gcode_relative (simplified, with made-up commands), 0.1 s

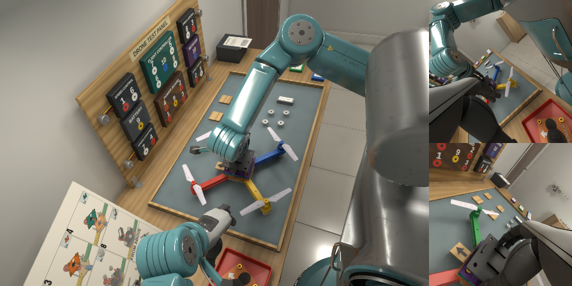R 488 -83 105, 1 -2 -100, 15 -99 2, 75, tips 16 2 125, 21 91 125, 4 92 125. L 395 194 182, 0 0 -100, -8 100 0, 96, tips 15 12 123, 21 -104 125, 4 -106 125. Base. Camera 234 378 778, 38 -54 -75, -88 -47 -11

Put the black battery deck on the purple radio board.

T1 G91 G1 X0.1 Y-0.8 Z-3.8 A0.0 B0.3 C0.2 S60.8
